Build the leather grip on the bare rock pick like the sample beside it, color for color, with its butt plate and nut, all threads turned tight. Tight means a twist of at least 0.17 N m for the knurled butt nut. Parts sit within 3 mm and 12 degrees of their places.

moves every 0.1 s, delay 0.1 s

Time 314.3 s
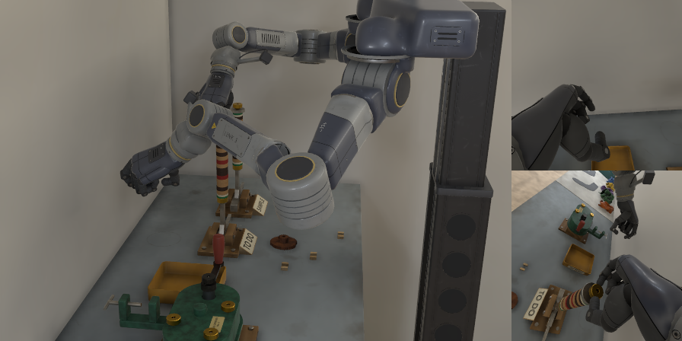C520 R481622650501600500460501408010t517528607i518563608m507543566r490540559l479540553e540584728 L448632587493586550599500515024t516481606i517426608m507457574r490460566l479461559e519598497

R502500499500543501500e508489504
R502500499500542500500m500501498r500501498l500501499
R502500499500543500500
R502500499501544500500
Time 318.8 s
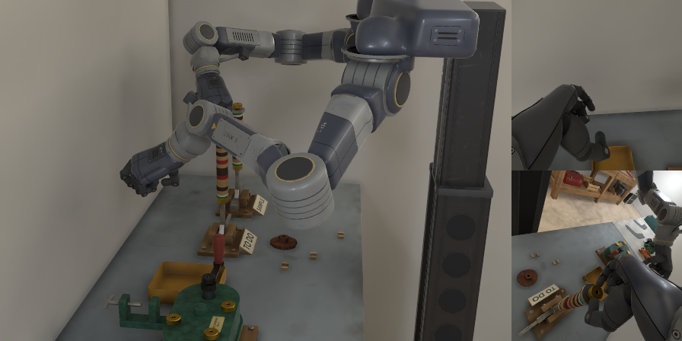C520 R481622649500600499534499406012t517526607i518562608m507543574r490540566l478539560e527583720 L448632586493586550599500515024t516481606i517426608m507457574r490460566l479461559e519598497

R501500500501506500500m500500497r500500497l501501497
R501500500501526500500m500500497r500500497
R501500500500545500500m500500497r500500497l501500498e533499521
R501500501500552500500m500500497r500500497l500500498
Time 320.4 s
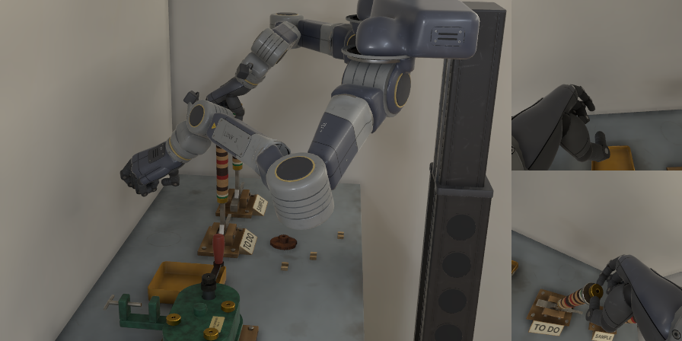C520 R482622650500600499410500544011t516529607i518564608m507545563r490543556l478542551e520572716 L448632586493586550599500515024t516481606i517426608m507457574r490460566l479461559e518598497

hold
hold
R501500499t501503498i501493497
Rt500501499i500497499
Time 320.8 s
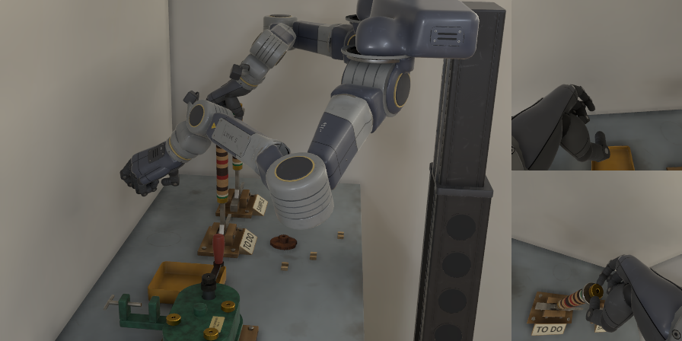C520 R482622650500600499412500547011t517529607i518564608m507545562r490543556l478542551e518572715 L448632586493586550599500515024t516481606i517426608m507457574r490460566l479461559e519598497

Rt500499500i500501500
Rt500498500i500502500
Rt500496501i500503500
Rt500496501i500503500
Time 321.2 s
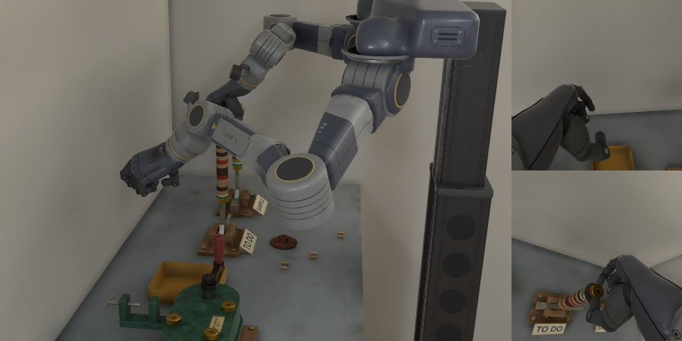C520 R482622650500600500412500547014t516527607i517566609m507545562r490543556l478542551e518572715 L448632586493586550599500515024t516481606i517426608m507457574r490460566l479461559e519598497

Rt500498500
Rt500500499m500499505r500498504l500499501
Ri500501499m500498507r500499503l501497503
R501500501500483500500t501501499m500499508r500498507l501498505e516495513
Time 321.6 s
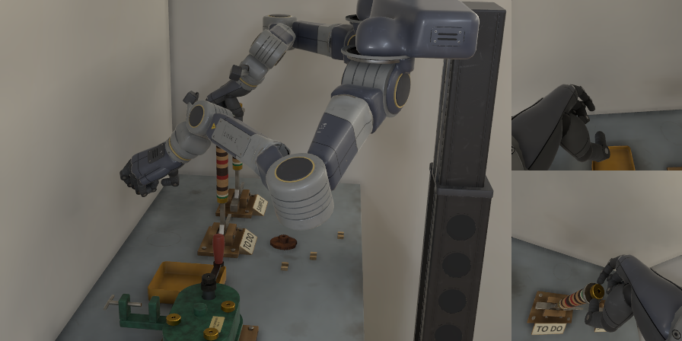C520 R482622650500600500412500547017t516525607i517569608m507544567r490542559l478540553e518572715 L448632586493586550599500515024t516481606i517426608m507457574r490460566l479461559e519598497

R500500500500461500500m500500506r500499504l501499503
R501499501500452500500m500500504r500500504l500500502
R502499501499452500500m500500503r500500502l500500502e548497530
R501499500499455500500r500500502
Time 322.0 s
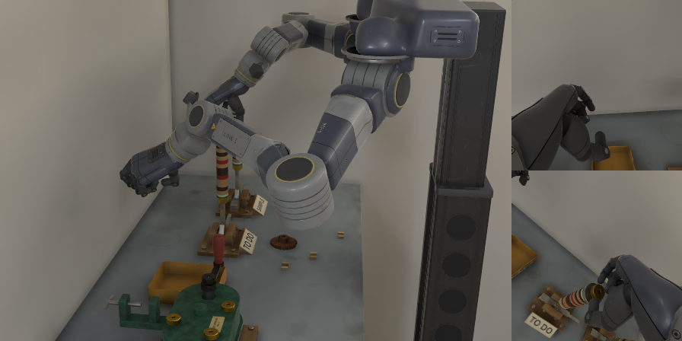C520 R482622650502600501401502485016t517525606i517569608m507543573r490541564l478539557e536571728 L448632586493586550599500515024t516481606i517426608m507457574r490460566l479461559e519598497

R499499500499458501500r500500502e530498514
R499499499498460501500r500500502l501500502
R499498499499460501500r500499501
R500498499499460501500r500499501
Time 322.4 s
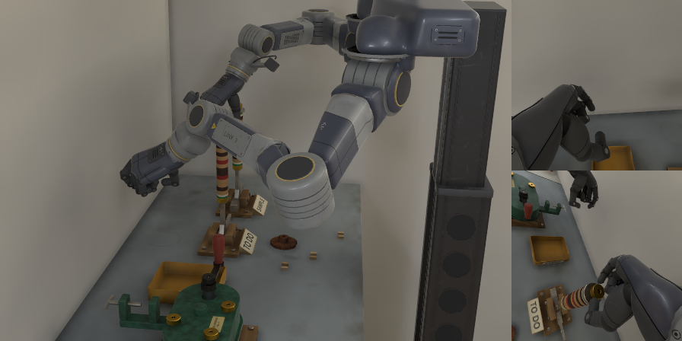C520 R481622650501600500428501430016t517525606i517569608m507544574r490541566l479539559e545572731 L448632586493586550599500515024t516481606i517426608m507457574r490460566l479461559e519598497

R500499500499459500500e489534493
R501500499500454500500
R502501498500448500500
R502500498500445500500
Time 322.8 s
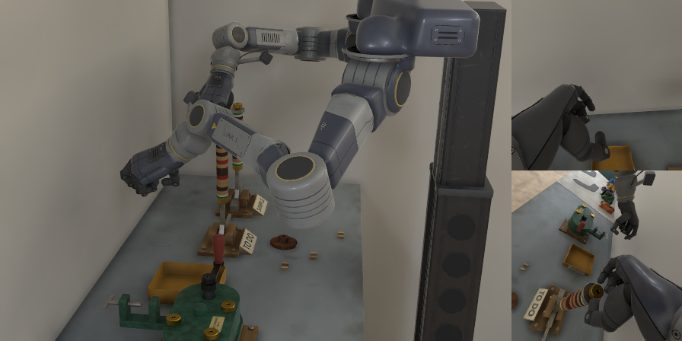C520 R481622650501600500489500401016t517525606i517569608m507544574r490540566l479539559e536584726 L448632587493586550599500515024t516481606i517426608m507457574r490460566l479461559e519598497

R502499498500446500500
R501499499499462501500e470496480
R501499500500483501500
Rt500500501
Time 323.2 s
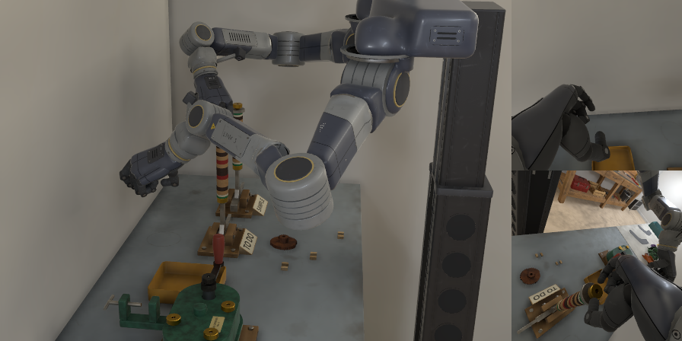C520 R481622649500600499544499410016t517525606i517569608m507544574r490540566l479539559e524584719 L447632586493586550599500515024t516481606i517426608m507457574r490460566l479461559e519598497

Rt500501501i500498500
Rt500505500i500495500
hold
R501500499t500499499i501495500
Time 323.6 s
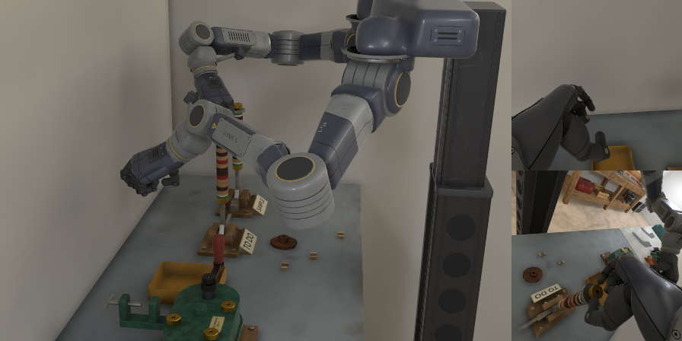C520 R481622649500600500544500410012t517527607i517565608m507544574r490540566l479539559e524583719 L448632586493586550599500515024t516481606i517426608m507457574r490460566l479461559e519598497

Ri501495500
Rt500501499i500499499r500500499
Rt500505498i500498498m500500498r500500498l500500498
Rt500508498i500497498m500500497r500500497
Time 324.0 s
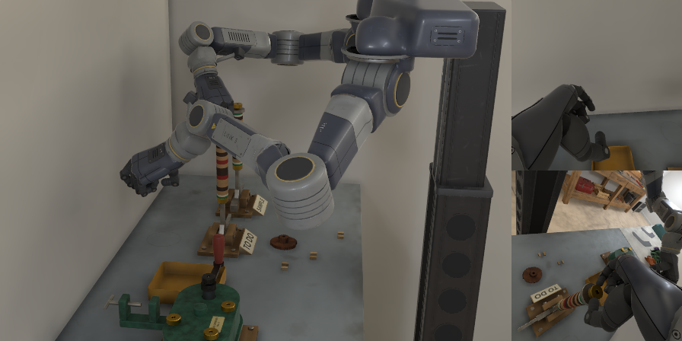C520 R481622649500600500544500410012t518527606i518563607m507544574r490540565l479539559e524583719 L448632586493586550599500515024t516481606i517426608m507457574r490460566l479461559e519598497

R501500500500501500500t500506498i501496498m500500497r500500497l501500497
R501500500500516500500m500500497r500500497
R501500500500536500500m500500497r500500497l501501497e528505519
R502500500500548500500m500500497r500500497
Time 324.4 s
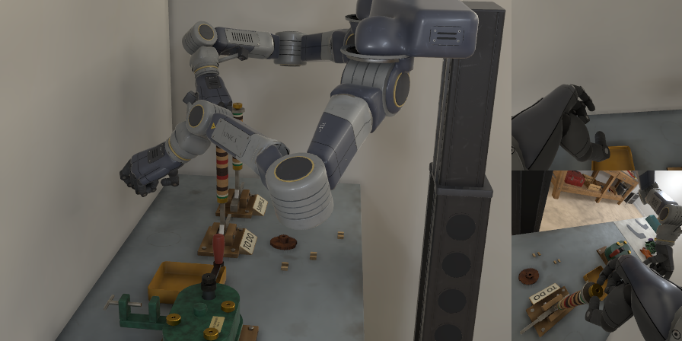C520 R481622650501600500527500404010t518528606i518564607m507544570r490540562l479539556e526584720 L447632586493586550599500515024t516481606i517426608m507457574r490460566l479461559e519598497

R502500500500551500500m500500497r500500497l500500498e536495521
R501500500500549500500m500500497r500501497l500500498
R501500500500546500500
R501500499500544500500m500500497r500501498l500501498
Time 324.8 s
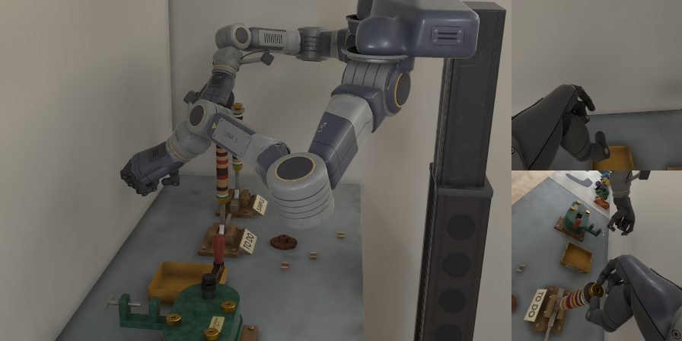C520 R481622650501600500448500415010t517529606i518564607m507544566r490541558l479540553e544581730 L448632586493586550599500515024t516481606i517426608m507457574r490460566l479461559e519598497

R502500499501542500500e504491503
R502500499501541501500e494506497
R501500499501542501500m500501499r499501499l500501499
R502500499500544500500
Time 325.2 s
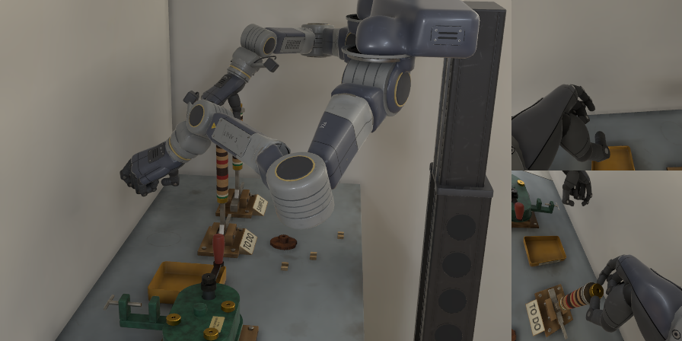C520 R481622650501600500411501455010t517529606i518564607m507544564r491541557l479541552e544580731 L448632586493586550599500515024t516481606i517426608m507457574r490460566l479461559e519598497

R502500499500547500500
R501500499501549500500i501494498r500502499
R502500499502551500500e444486463
R502500499502551499500t502503499e447468458
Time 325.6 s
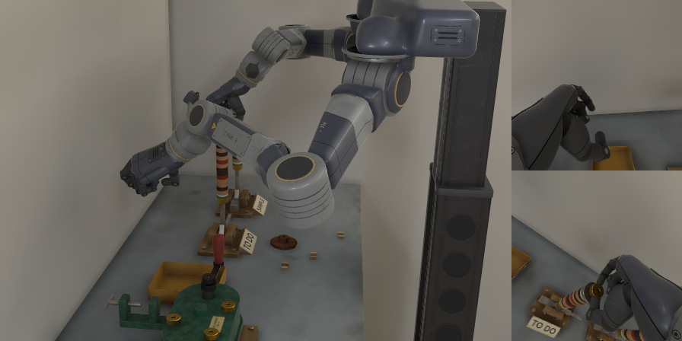C520 R482622650501600499403501524011t517529606i518565607m507545563r490543556l478541551e529580723 L448632586493586550599500515024t516481606i517426608m507457574r490460566l479461559e519598497

R502500499502538500500t501501499i500497499r500499500e464465467
R501499499501518500500t499500500i499500500
R501499500t500498500i500502500
Rt500496501i500503500
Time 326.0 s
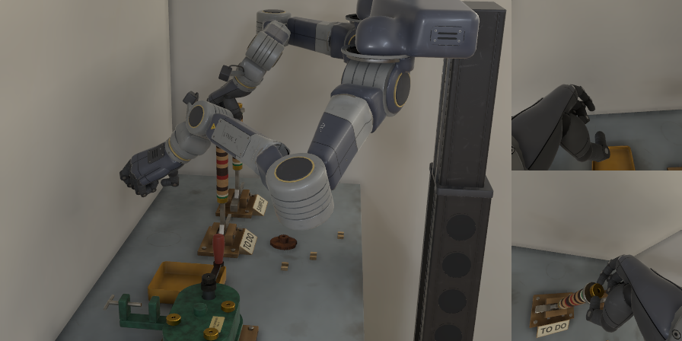C520 R482622650500600499423501564012t516529606i517566608m507545563r490542556l478541551e514569710 L448632586493586550599500515024t516481606i517426608m507457574r490460566l479461559e519598497

hold
Rt500498500
R500500500501486500500m500499505r500499502l501498502e510488511
R500500500500466500500m500498507r500498506l500498505e529486529
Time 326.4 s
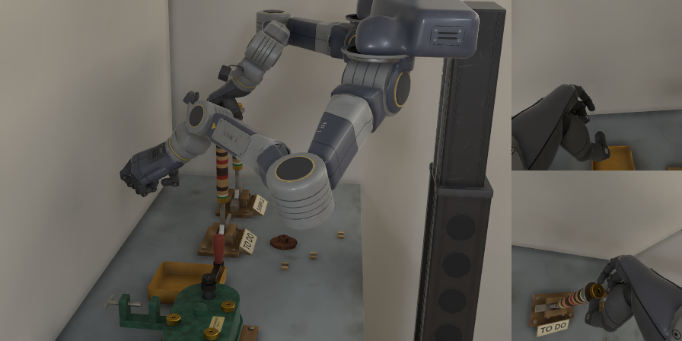C520 R482622650501600500418501557016t516525606i517568608m507544564r490542556l479541551e515567712 L447632586493586550599500515024t516481606i517426608m507457574r490460566l479461559e519598497

R501499502500453500500m500499507r500499505l500499504e545493539
R502499502499449500500m500500506l500499503
R501499501499451501500r500500502l500500502e551504532
R500499500499455501500t501500500r500500502
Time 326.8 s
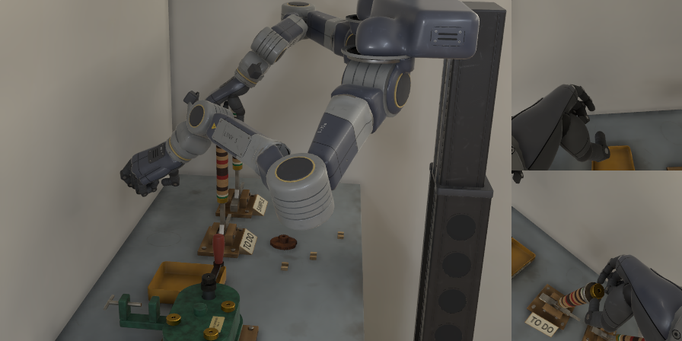C520 R482622650502600500400502498016t516525606i517568608m507543572r490541561l478539556e530566724 L448632586493586550599500515024t516481606i517426608m507457574r490460566l479461559e519598497

R500499499499458500500m499500501r500500502l501500502
R499499498499460501500r500500502l501500502
R499498499499462501500m500500501r500500502
R500499500499462500500r500500502l500500502
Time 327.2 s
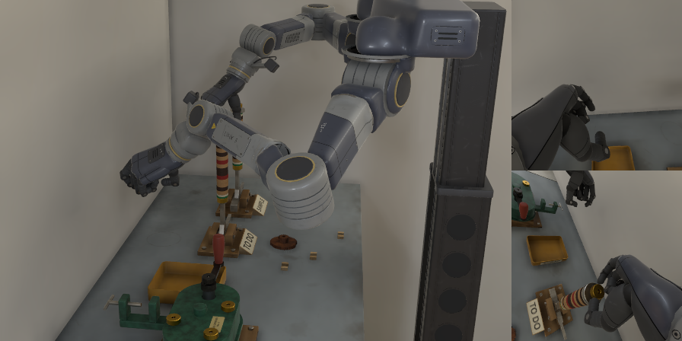C520 R481622650501600501425501434016t517525606i517568608m506543574r490540564l479539558e545569731 L448632586493586550599500515024t516481606i517426608m507457574r490460566l479461559e519598497

R501500500499460500500
R501499499499459500500
R501499498500455500500
R501500498500451501500
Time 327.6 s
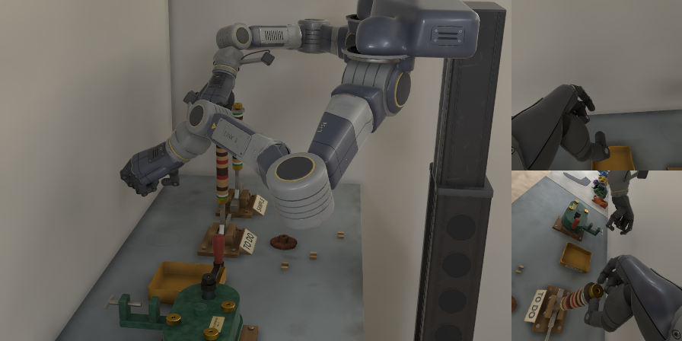C520 R481622650501600500478500402016t517525606i517568608m506543574r490541566l479539560e539579728 L448632586493586550599500515024t516481606i517426608m507457574r490460566l479461559e519598497

R502500498500449501500
R502500498500451500500e461499475
R502499499500468500500
R502499500500488500500
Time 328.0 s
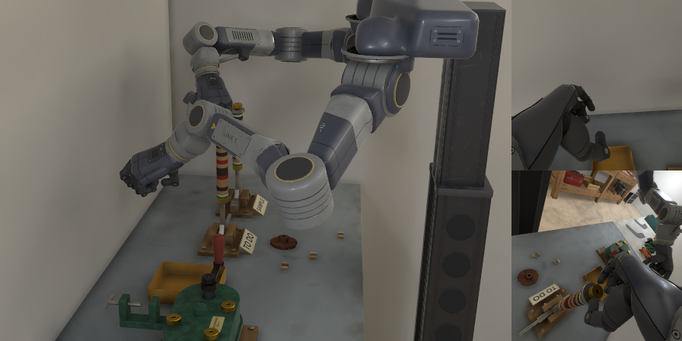C520 R481622649501600500540499408016t517525606i517568608m506543574r490541566l479539560e527581721 L448632586493586550599500515024t516481606i517426608m507457574r490460566l479461559e519598497

hold
Ri500497500
R501500500i500495500
hold
